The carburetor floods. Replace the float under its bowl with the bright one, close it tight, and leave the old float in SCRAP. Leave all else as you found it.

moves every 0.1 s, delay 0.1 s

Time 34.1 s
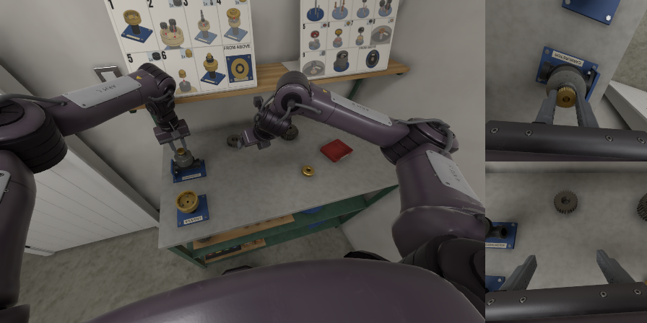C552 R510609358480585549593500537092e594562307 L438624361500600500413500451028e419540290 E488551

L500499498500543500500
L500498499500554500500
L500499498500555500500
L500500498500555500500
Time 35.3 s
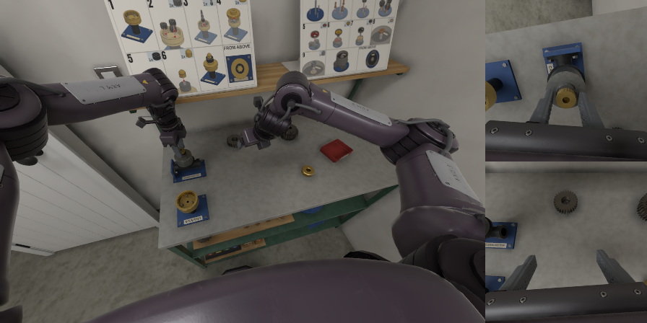C552 R510609358480585549593500537092e594562307 L438624361500600500500500600036e422531289 E488551

L500499498500457500500
L500499498500446500500
L500499498500445500500
L500499498500445500500e500512502
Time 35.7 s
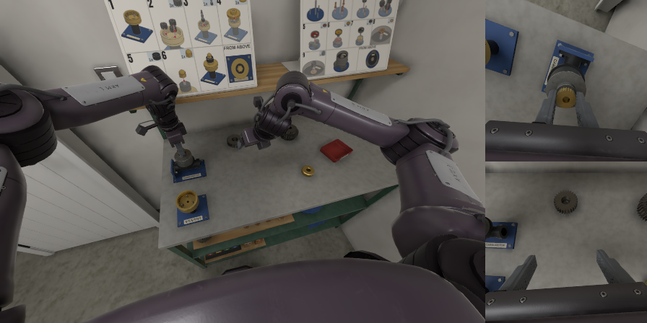C552 R510609358480585549593500537092e594562307 L438624361500600500434500575028e420536290 E488551

L500499498500445500500e503507502
L500499498500445500500e504501501
L500499498500445500500e504501501
L499499498500444500500
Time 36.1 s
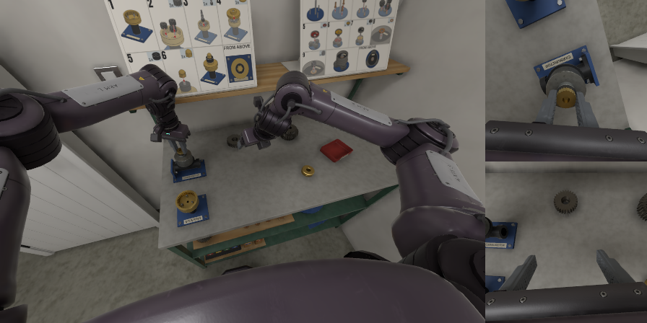C552 R510609358480585549593500537092e594562307 L438624361500600500401500512028e420537290 E488551

L499499498500448500510e503510503
L499499498501465500500
hold
L499500498500517500500
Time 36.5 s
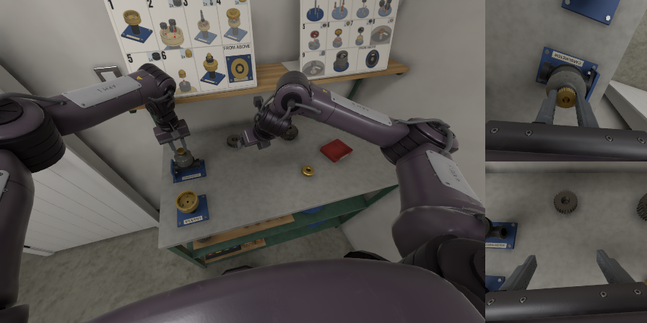C552 R510609358480585549593500537092e594562307 L438624361500600500413500451028e419539290 E488551

L500500498500543500500
L501499498500554500500e507490500
L500499497500555500500
L500499498500555500500
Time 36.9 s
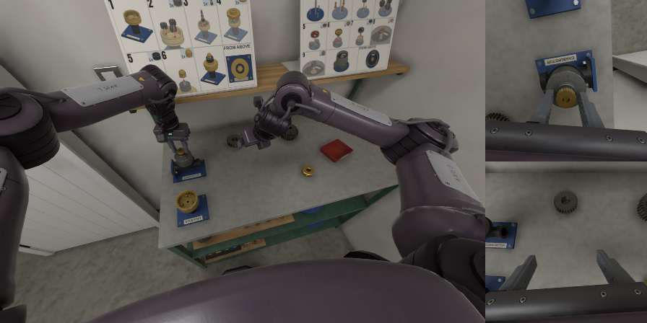C552 R510609358480585549593500537092e594562307 L438624361500600500401500511038e420536290 E488551

L500499498500555500500
L499499498500555500500
L499500498500555500500e505499501
L500499498501555500500e502504502
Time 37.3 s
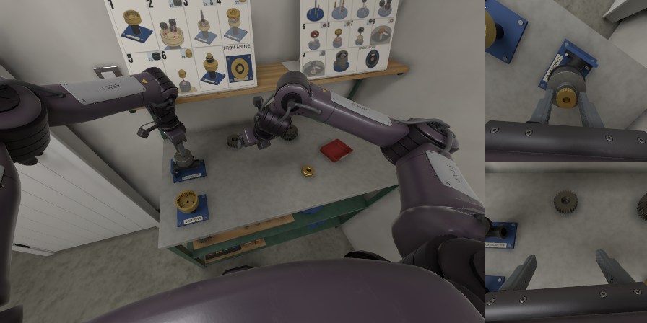C552 R510609358480585549593500537092e594562307 L438624361500600500442500581038e421532290 E488551

L499500498500552500478
L499500498500535500500
Le503504502
L500499498500482500500
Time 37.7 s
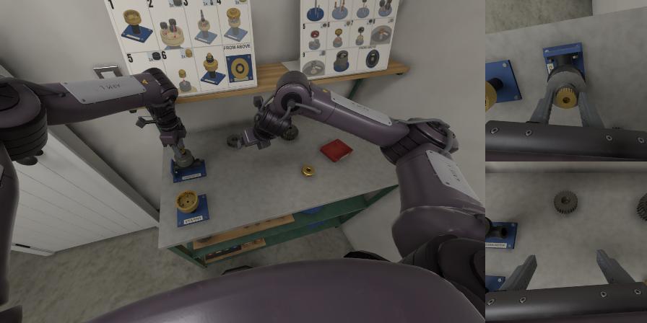C552 R510609358480585549593500537092e594562307 L438624361500600500500500600034e422531289 E488551

L500499498500457500500
L500499498500447500500
L500499498500445500500
L500499498500445500500e503509503
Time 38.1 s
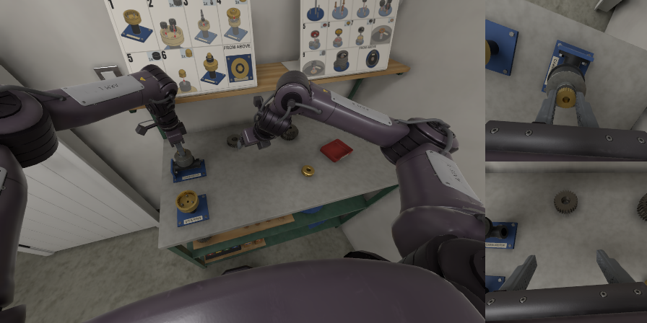C552 R510609358480585549593500537092e594562307 L438624361500600500442500581028e420535290 E488551

L500499498500445500500e504503502
L500499498500445500500e505502502
L499499498500444500500e506500502
L499499498500444500500
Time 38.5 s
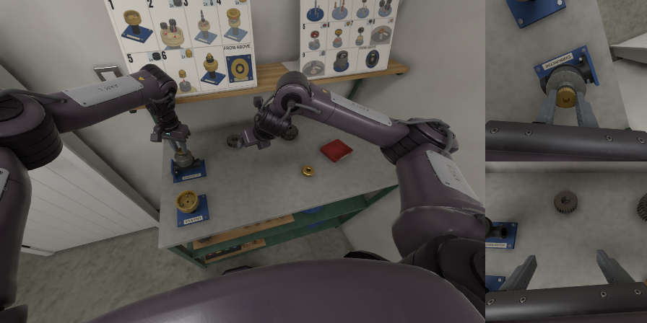C552 R510609358480585549593500537092e594562307 L438624361500600500401500511028e420537290 E488551

L499499498500448500510e503505502
L499499498500465500500
L499499498500483500500
hold
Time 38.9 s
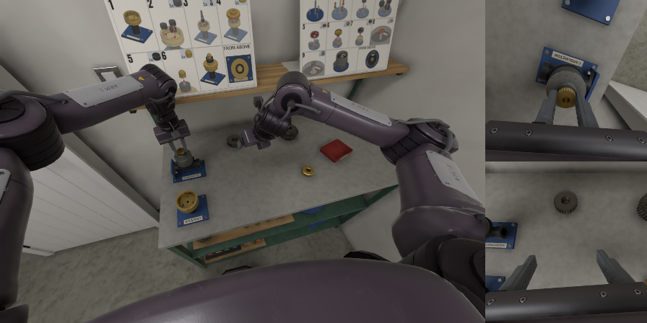C552 R510609358480585549593500537092e594562307 L438624361500600500413500451029e420538290 E488551

hold
L500500497
hold
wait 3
L500499498500523500500
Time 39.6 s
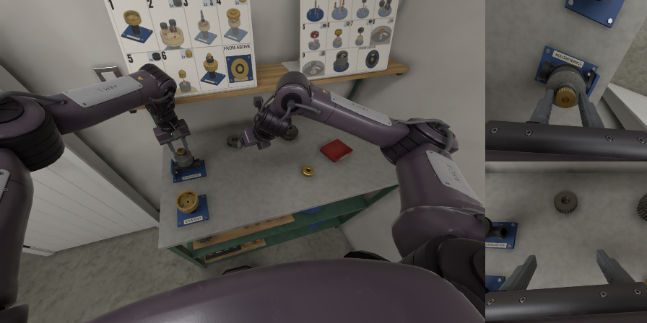C552 R510609358480585549593500537092e594562307 L438624361500600500414500448038e419538290 E488551

L500499498500546500500e508492501
L500499498501554500500
L500499498501555500500
L500499498500555500500
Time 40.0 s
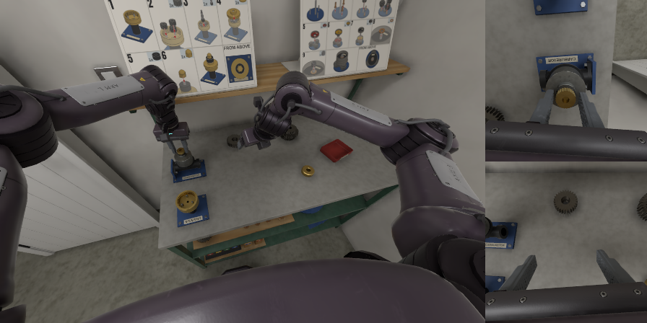C552 R510609358480585549593500537092e594562307 L438624361500600500401500511038e420534289 E488551

L500499498500555500500
L500500498500555500500e506500502
L499500499500555500500e504506503
L499500498500555500500e504505503
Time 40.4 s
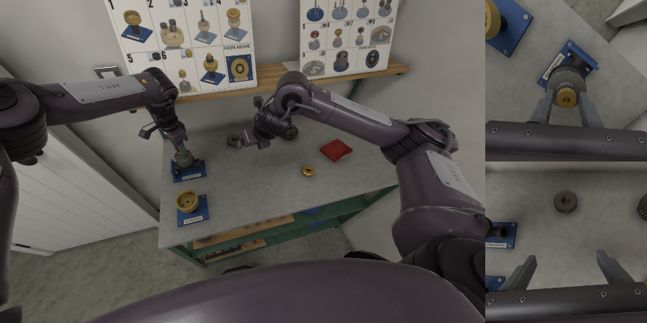C552 R510609358480585549593500537092e594562307 L438624361500600500433500575038e421531289 E488551

L499499498500552500478
L500499498500535500500e504501501
hold
L500500498500482500500
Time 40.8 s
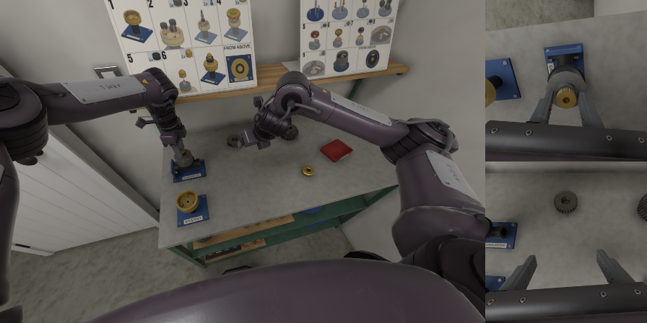C552 R510609358480585549593500537092e594562307 L438624361500600500498500600038e422531289 E488551

L499499498500457500500
L499499497500446500500
L499499497500445500500
L499499497500445500500e503509503
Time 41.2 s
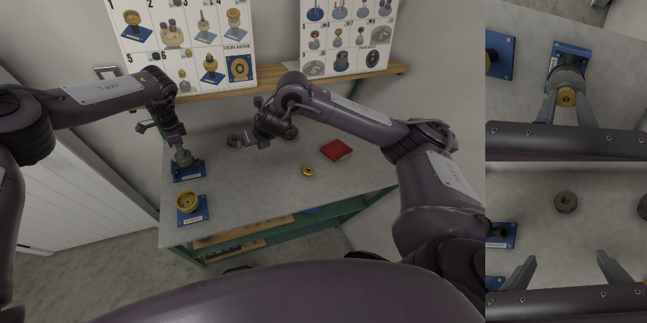C552 R510609358480585549593500537092e594562307 L438624361500600500451500587028e420535290 E488551

L499499497500445500500e505505503
L499499497500444500500e505501502
L499499497500444500500e505501502
L499499497500445500500
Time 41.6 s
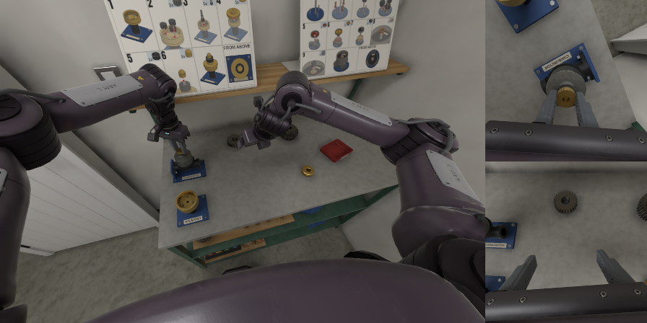C552 R510609358480585549593500537092e594562307 L438624361500600500401500511028e419537290 E488551

L500499497500448500510e504508503
L500499497500465500500
hold
L500499497500517500500e507493501
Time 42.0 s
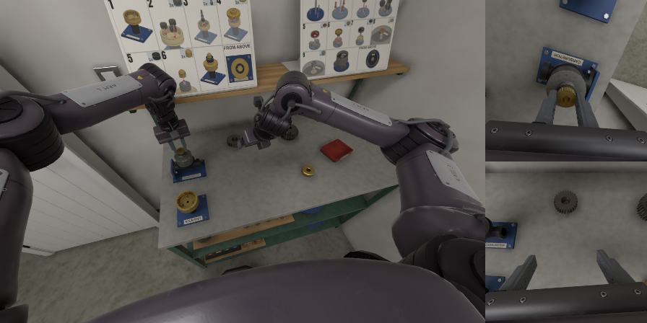C552 R510609358480585549593500537092e594562307 L438624361500600500412500453028e419538290 E488551

L500499497500543500500
L500499498500554500500
L500500498500555500500
L499500499500555500500
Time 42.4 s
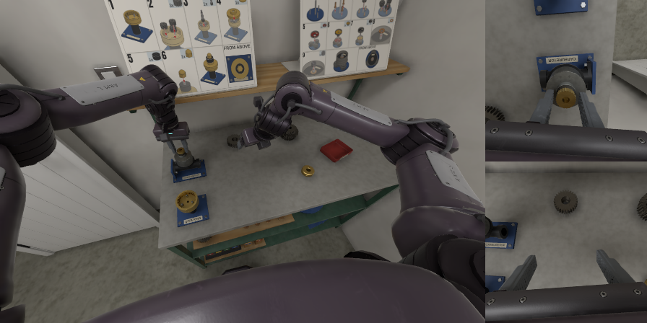C552 R510609358480585549593500537092e594562307 L438624361500600500400500501038e420534290 E488551

L499499499500555500500e506498501
L500499498500555500500
L500499498500555500500e503502501
L500499498500555500500e503504502
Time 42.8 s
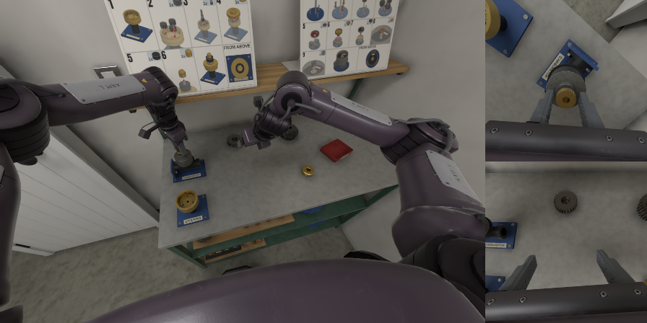C552 R510609358480585549593500537092e594562307 L438624361500600500433500574038e422531289 E488551

L499500497500552500478e501506502
L499499498500535500500
hold
L500499499501483500500
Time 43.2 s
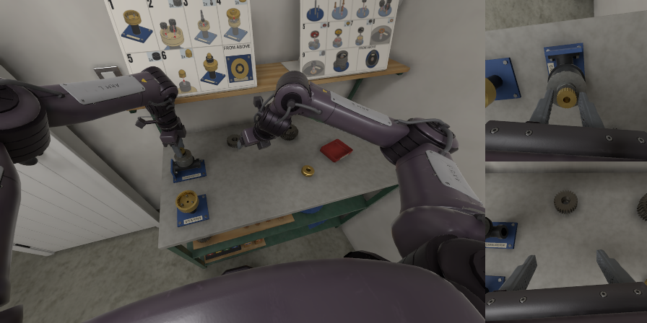C552 R510609358480585549593500537092e594562307 L438624361500600500500500600038e422532290 E488551

L500499499501458500500
L499500498500447500500
L499500498500445500500
L499500498500444500500e502508502
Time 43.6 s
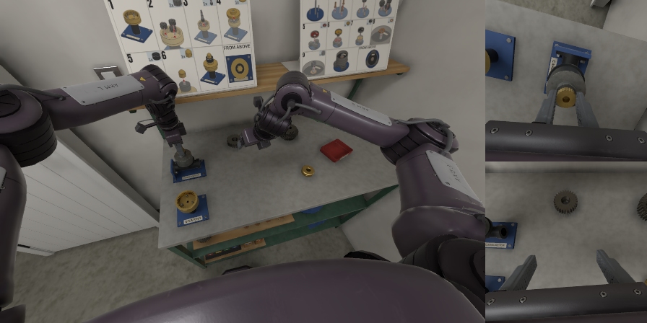C552 R510609358480585549593500537092e594562307 L438624361500600500451500587028e420536290 E488551

L499500498500444500500e504500501
L499500498500445500500
L500500498500445500500e503503501
L499500497500445500500e504499501
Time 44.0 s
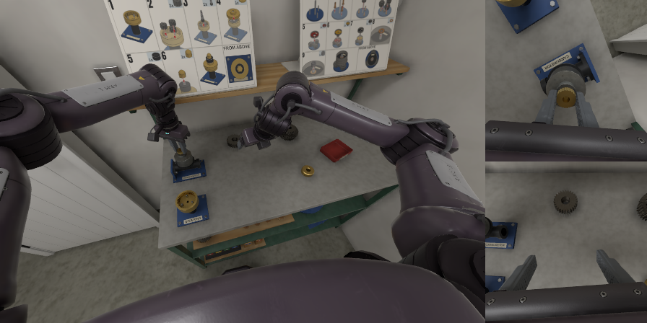C552 R510609358480585549593500537092e594562307 L438624361500600500402500521028e419538290 E488551

L499500497500449500510
L499500497500465500500
hold
L500500498500514500500
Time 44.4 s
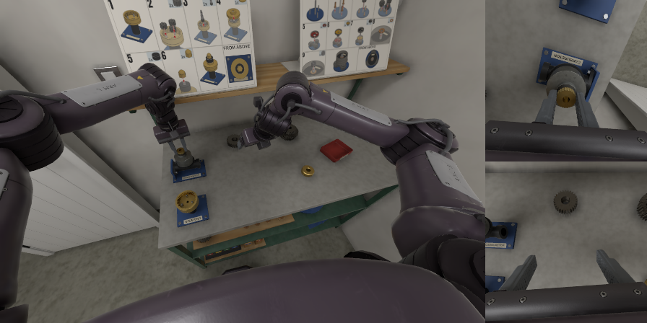C552 R510609358480585549593500537092e594562307 L438624361500600500412500453028e419538290 E488551

L500500498500537500500e506493500
L500499498500547500500
L499498498500549500500
L500499498500549500500
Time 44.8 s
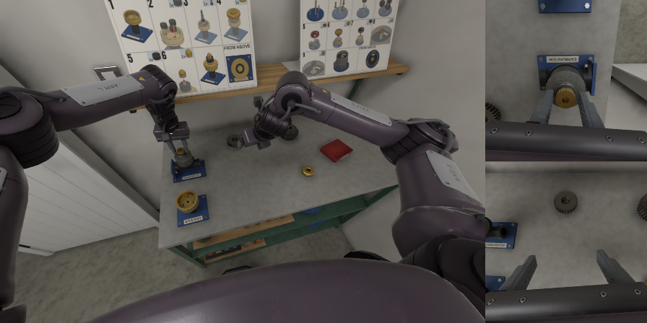C552 R510609358480585549593500537092e594562307 L438624361500600500400500494038e420535290 E488551

L500500498500548500500
L500499498501548500500
L500499498501546500478e504500502
L499499498500531500500
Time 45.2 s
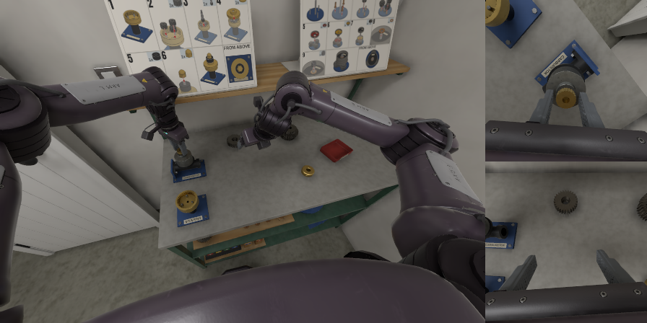C552 R510609358480585549593500537092e594562307 L438624361500600500428500569038e421531289 E488551

hold
L500499499500485500500
L500499498500463500500
L500499498500453500500
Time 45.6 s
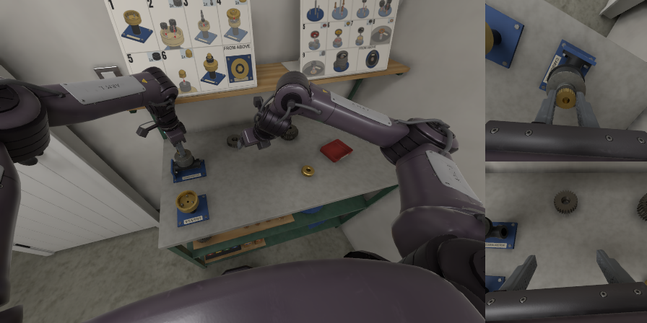C552 R510609358480585549593500537092e594562307 L438624361500600500434500575029e421532290 E488551

L500499498500451500500
L500499498501451500500e501510503
L500499499501452500500e503505502
L500499499500452500500e506502502
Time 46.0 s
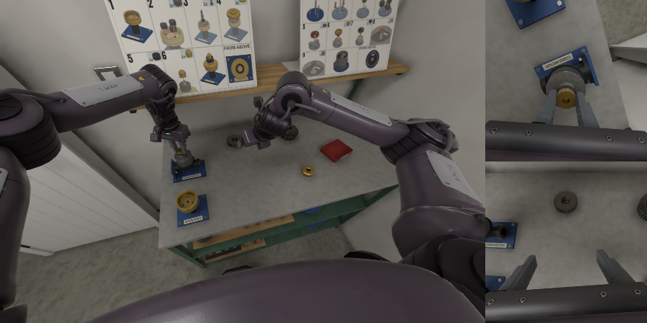C552 R510609358480585549593500537092e594562307 L438624361500600500401500513029e419537290 E488551

L499499499500454500510
L499499499501468500509
L499499498501484500500
hold
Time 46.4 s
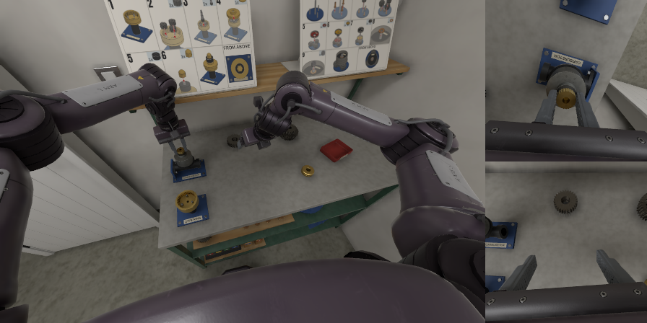C552 R510609358480585549593500537092e594562308 L438624361500600500412500452029e419538290 E488551

L500499498500499500500
Le506499502
hold
hold
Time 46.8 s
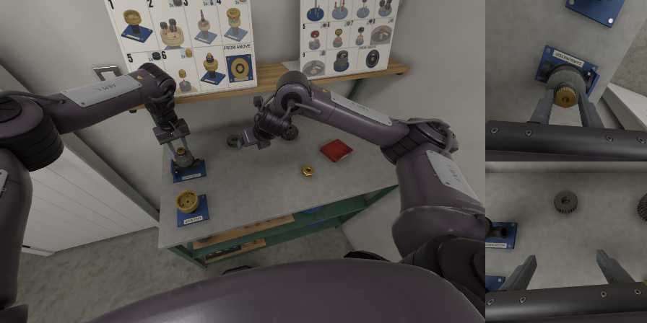C552 R510609358480585549593500537092e594562307 L438624361500600500415500448038e419538290 E488551

hold
L499500498500520500500
L499500498500541500500
L500499498500548500500
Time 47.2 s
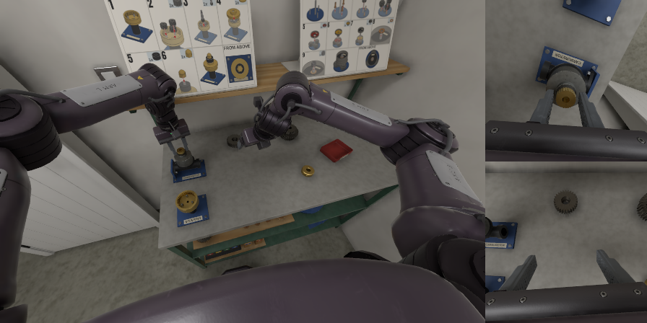C552 R510609358480585549593500537092e594562307 L438624361500600500409500459038e419537290 E488551

L500499498500548500500e509491501
L500499498500548500500
L500499498500548500500
L500500498500548500500e505499501
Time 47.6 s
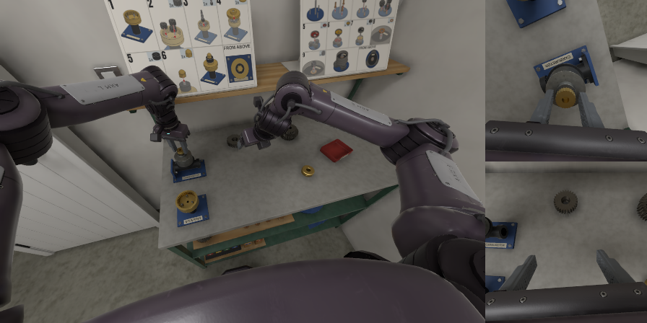C552 R510609358480585549593500537092e594562307 L438624361500600500405500530038e421533290 E488551

L499499498500548500500e503502501
L499500498500547500500e503504502
L499500498500545500478e503504502
L500500498500531500500
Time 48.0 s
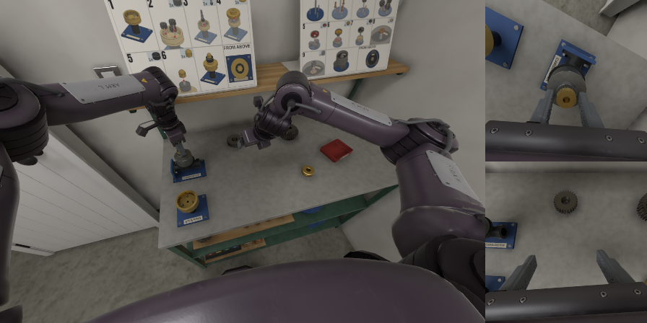C552 R510609358480585549593500537092e594562307 L438624361500600500449500586038e421532289 E488551

L500499498
L500498498501486500500
L500499498500463500500
L500499498500453500500
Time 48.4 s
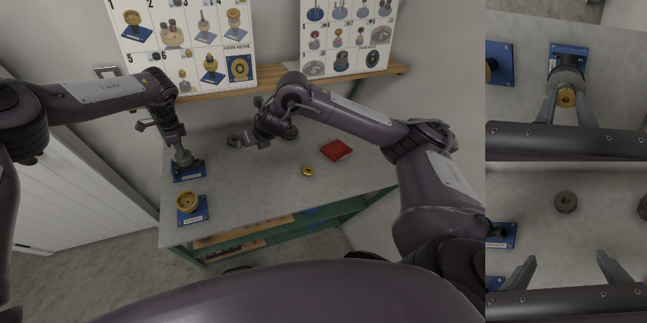C552 R510609358480585549593500537092e594562307 L438624361500600500458500591028e421533289 E488551

L500499498500452500500
L499499498500452500500e501510502
L499499498501452500500e502505502
L499499498500451500500e505502502
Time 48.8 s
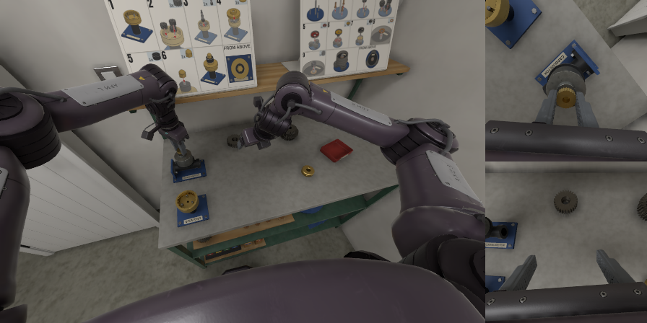C552 R510609358480585549593500537092e594562307 L438624361500600500412500548028e420537290 E488551

L499499498500451500500
L500499498500452500500e505502502
L500499497500455500500
L500499498500469500500
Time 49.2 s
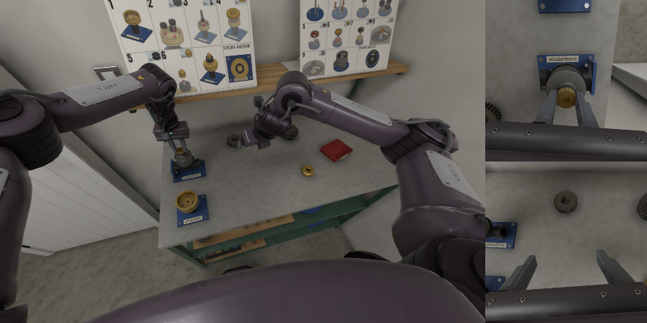C552 R510609358480585549593500537092e594562307 L438624361500600500403500476028e420537290 E488551

L499500498500484500500
L500498498
L500497498
L500496498
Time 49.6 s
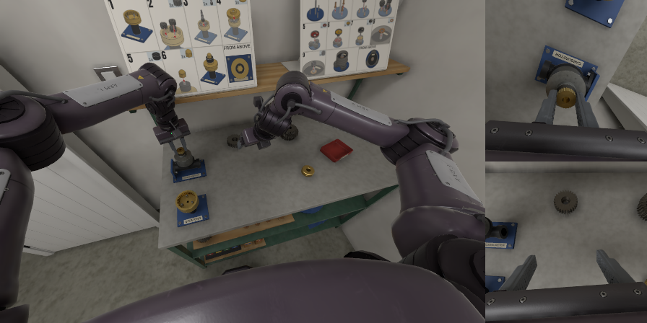C552 R510609358480585549593500537092e594562307 L438624361500600500415499448028e420538290 E488551

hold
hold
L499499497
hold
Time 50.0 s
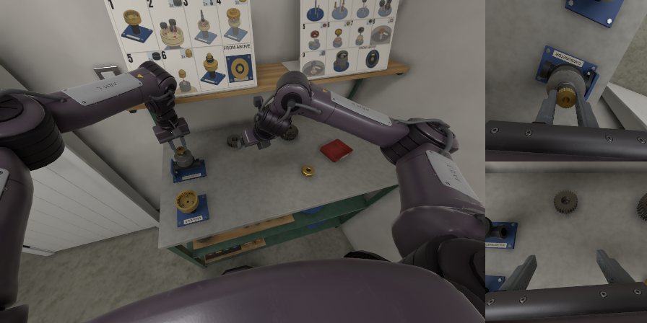C552 R510609358480585549593500537092e594562307 L438623361500600500414499448028e420538290 E488551

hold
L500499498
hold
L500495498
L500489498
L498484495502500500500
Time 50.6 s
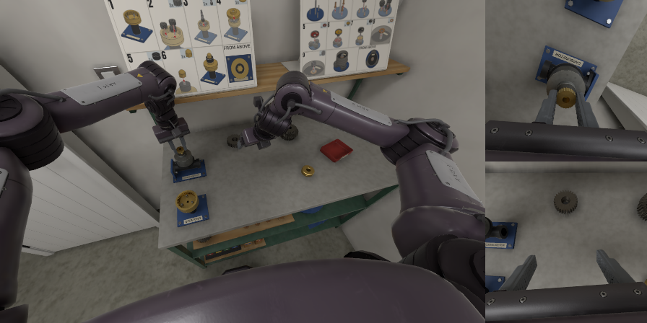C552 R510609358480585549593500537092e594562307 L438622361500600500414499449028e420537290 E488551

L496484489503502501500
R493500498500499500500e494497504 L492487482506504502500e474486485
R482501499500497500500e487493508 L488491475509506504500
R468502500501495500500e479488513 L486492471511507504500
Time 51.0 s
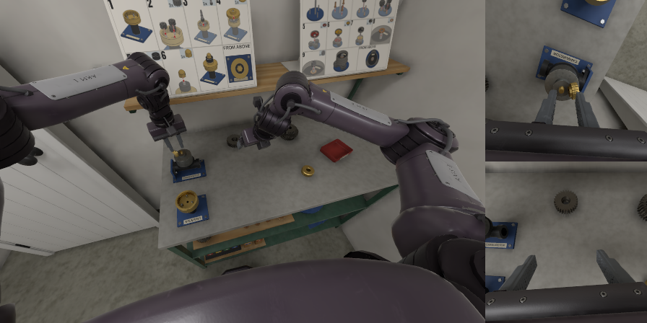C552 R509610358480585549593501537092e593561308 L436616357498600505413500451029e411532285 E488551

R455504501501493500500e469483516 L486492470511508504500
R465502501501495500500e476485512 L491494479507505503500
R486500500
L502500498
